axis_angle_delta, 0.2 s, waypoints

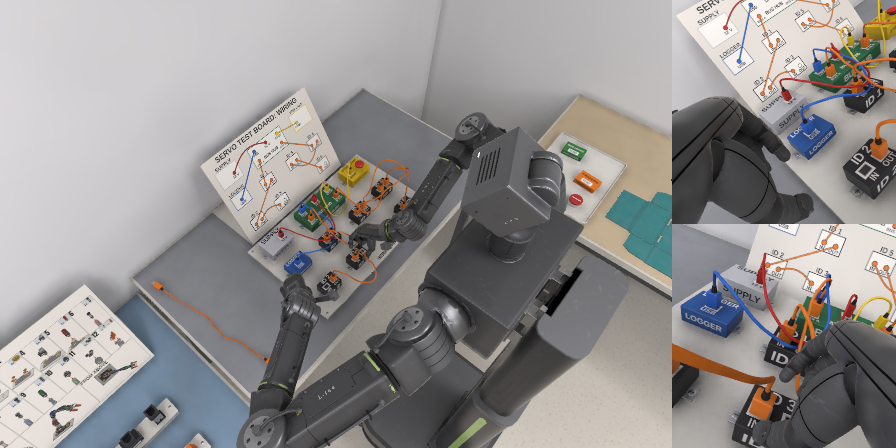R 410 -31 857, 5 42 -91, 100 -3 4, 24, tips 12 14 104, 12 65 105, 5 36 62, -8 34 54, -18 33 48. L 405 181 936, -1 -31 -95, -95 30 -9, 19, tips 12 -17 104, 12 -62 106, 6 -36 62, -8 -34 55, -18 -33 50. Base. Camera -25 522 2067, 38 -40 -84, -75 -67 -2

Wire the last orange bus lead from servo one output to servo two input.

right position: 0.1 -1.9 4.1; rotation: -0.01 0.14 0.99 0.3; gripper: 2.4; thumb: 0.0 0.1 0.0; middle: 0.0 0.0 0.0; ring: 0.0 0.0 0.1; little: 0.1 0.0 0.0
left position: -0.4 4.3 -0.4; rotation: 0.29 -0.21 -0.93 12.6; gripper: 1.9; thumb: 0.0 0.0 0.0; middle: 0.0 0.0 0.0; ring: 0.0 0.0 0.0; little: 0.0 0.0 0.0
base: 0.0 0.0 0.0
